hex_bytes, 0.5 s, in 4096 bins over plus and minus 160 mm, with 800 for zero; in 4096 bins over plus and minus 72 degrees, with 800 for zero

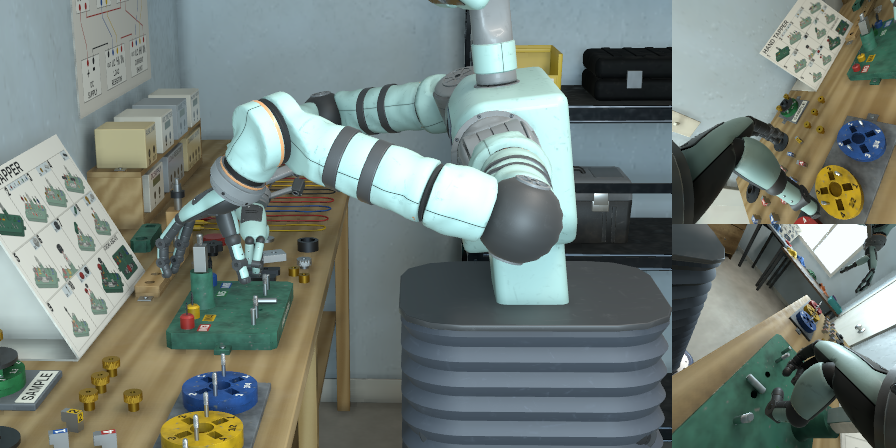R -135 543 1733, 0 100 -1, -3 -1 -100, 11, tips 14 23 91, 15 56 92, 5 37 62. L -159 392 1270, 0 100 0, 91 0 -41, 81, tips 13 10 103, 18 -89 104, 3 -90 105. Base. Camera 617, 0 26 97, 100 1 0

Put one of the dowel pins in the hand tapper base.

80282FA0580F7FF800DF1800800800800800800800800800800800800800800800000800800800800800800800800800800800800
